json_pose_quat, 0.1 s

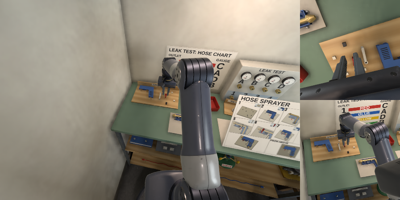R 639 59 915, -1 0 -100, 19 98 0, 19. Base. Camera 21 155 1527, 67 1 -74, 2 -100 0
{"arm": {"position": [0.639, 0.059, 0.915], "rotation": [0.007, -0.095, -0.995, 0.001], "gripper": 0.019}, "base": [0.000, 0.000, 0.000]}

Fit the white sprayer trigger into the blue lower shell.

{"arm": {"position": [0.674, 0.079, 0.894], "rotation": [0.002, -0.092, -0.996, 0.000]}}
